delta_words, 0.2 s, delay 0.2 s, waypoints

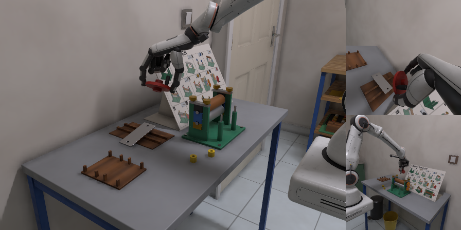R -49 305 1031, -19 98 2, -97 -19 14, 54, tips 21 16 177, 21 118 178, 9 64 90, -14 60 80, -31 59 73. Base. Camera 496, 0 38 93, 100 -1 0

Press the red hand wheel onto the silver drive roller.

R right 43 up 13 away 31 tipnear 5 ccw 1 tipleft 4 close 16t501534495i503467495m500500500r500500500l501499500 B500500501
